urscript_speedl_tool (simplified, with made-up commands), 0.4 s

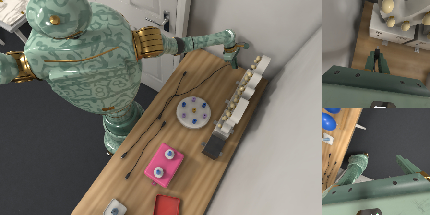R -732 633 -49, 0 100 0, -98 0 -22, 110. L 427 1013 725, 41 87 -28, -55 -1 -84, 13. Base. Camera 1102, -2 91 41, 100 2 0

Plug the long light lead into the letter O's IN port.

right: speedl(in_tool([0.000, 0.000, 0.000, 0.00, 0.00, 0.00]), a=5)
right: rq_move(0)
left: speedl(in_tool([0.007, -0.007, 0.041, 0.02, -0.01, -0.04]), a=5)
left: rq_move(255)
set_base([0.000, 0.000, 0.000])
